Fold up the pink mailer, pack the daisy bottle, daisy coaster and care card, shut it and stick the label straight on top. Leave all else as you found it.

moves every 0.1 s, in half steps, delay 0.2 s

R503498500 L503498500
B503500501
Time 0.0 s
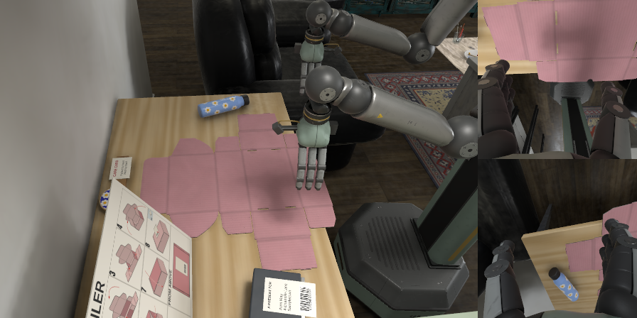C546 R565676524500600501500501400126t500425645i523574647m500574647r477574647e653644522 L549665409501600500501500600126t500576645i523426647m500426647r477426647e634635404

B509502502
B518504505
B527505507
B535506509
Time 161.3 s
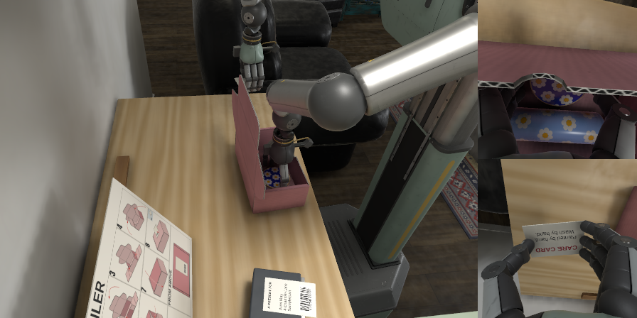C546 R513674516497600500532501405066t500457645i523540647m500541647r477541647e542570576 L537708437500600500521500402096t500557645i523445646m500443647r477444646e548593378

R538492408501506499500 L497424492m500501500
R540490401501506499500 L499414487e487444479
R538492400500506497500 L503410480
R535496402499506499500e442498411 L506412472
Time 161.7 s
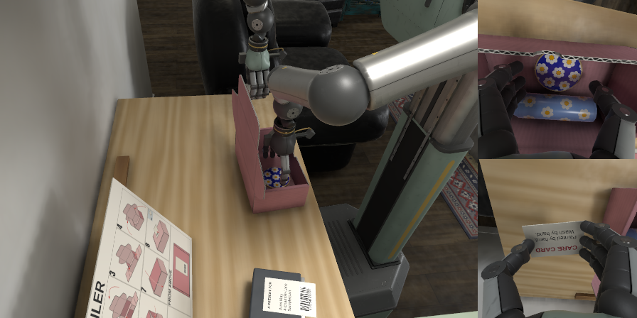C546 R519673502498600500529501404066t500457645i523540647m500541647r477541647e536572568 L536696437500600500521501402094t500557645i523445647m500446647r477444646e547588374

R534498401499506499500e442488400 L511422458
R530502400500506497500 L520438438
R528506398500506497500e460508393 L525454421
R525510398500506500500e466498387 L527466411
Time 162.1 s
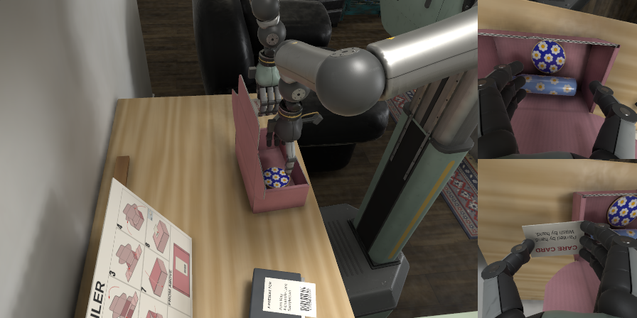C546 R526673480499600500525500403066t500457645i523540647m500541647r477541647e523572549 L538678429500600501521501402094t500557645i523445646m500445647r477444646e546575366

R521512400500506500500e477506390 L527474411
R521514400e487516394 L527476411
R520512401 L528476412
R520512401 L528474412
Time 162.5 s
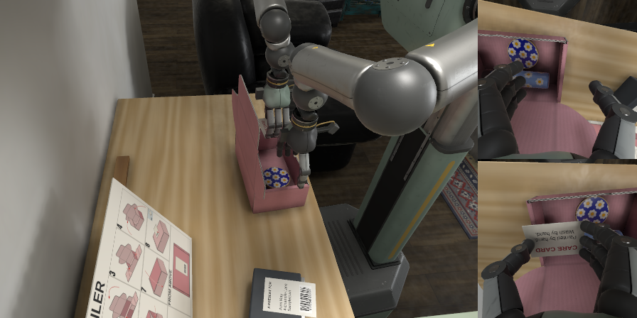C546 R531676457500600500520500402066t500457645i523540647m500541647r477541647e516573524 L543671410500600501521501402094t500557645i523445646m500445647r477444646e555568347

R517510424 L523478432
R510504465 L511490469
hold
hold
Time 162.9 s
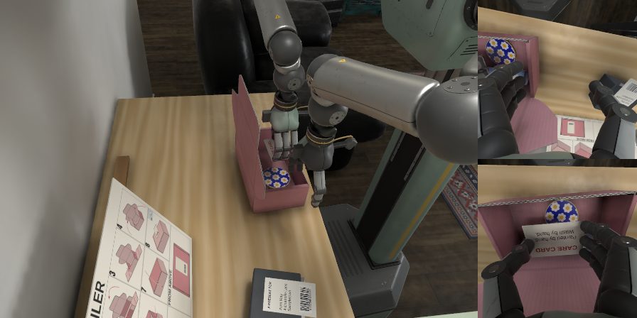C546 R534678438500600501520501402066t500457645i523540647m500541647r477541647e516578503 L548666393500600501521501402094t500557645i523445646m500445647r477444646e569564331

hold
hold
R507532499 L503482480503490503500t500498500i500502500m500502500r500503500
R508566500 L503466460508476506500t500495500i500506500m500505500r500506500
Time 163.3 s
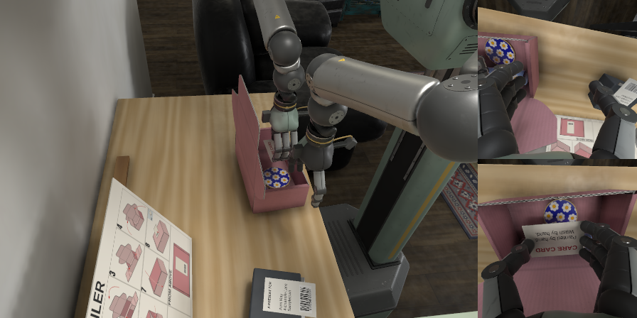C546 R534678439500600500520500402066t500457645i523540647m500541647r477541647e516578503 L548667394500600500521500402094t500557645i523445646m500445647r477444646e569563331

R508578500 L501460453518450510500t500492500i500509500m500509500r500510500e598482433
R506570500 L501462456527428513500t500489500i500511500m500511500r500511500e624492429
R503562503 L493462462534420511500t500491500i500511500m500512500r500512500e634500439
R501556501 L482462465537418508500t500493500i500512500m500512500r500512500
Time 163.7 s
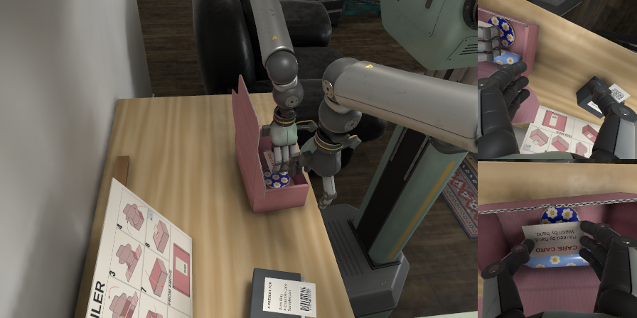C546 R535692438500600500520500402066t500457645i523540647m500541647r477541647e518585501 L548660385493599509547512412083t500552645i523451646m500451647r477451646e582561322

R500544503 L467466476541420504500t500494500i500512500m500512500r500512500
R500530503 L460474489540430500500t500494500i500512500m500512500r500512500
R500514503 L472482497525458500500t500492500i500512500m500512500r500512500
L490494501510486501500t500491500i500506500m500505500r500505500
